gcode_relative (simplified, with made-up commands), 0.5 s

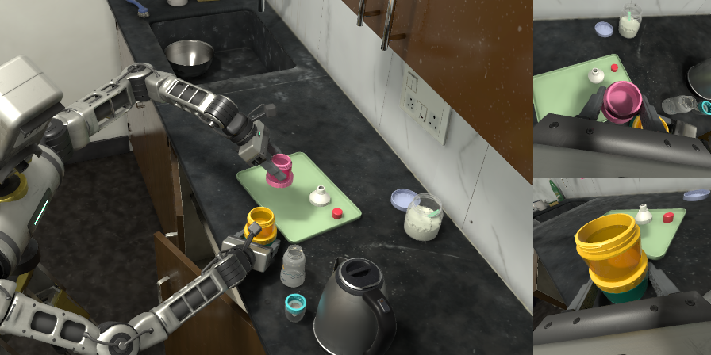R 538 219 24, 23 89 -39, 97 -25 0, 78. L 575 323 174, 70 1 -71, 2 -100 0, 54. Base. Camera 638 -936 1207, -6 76 -65, 99 11 4

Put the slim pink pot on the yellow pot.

T1 G91 G1 X0.0 Y0.0 Z0.0 A0.0 B0.0 C0.0 S69.0
T2 G91 G1 X-28.7 Y-86.6 Z-4.1 A0.4 B-1.0 C-8.0 S47.5
